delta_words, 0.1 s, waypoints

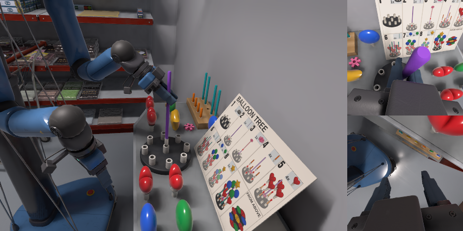R -192 501 443, 14 98 17, 76 0 -65, 63. L 15 348 661, 75 65 -15, -19 0 -98, 14. Base. Camera 622, 3 53 85, 100 -6 0

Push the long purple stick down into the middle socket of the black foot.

R right 0 L down 5 tipaway 0 close 14 B500500500
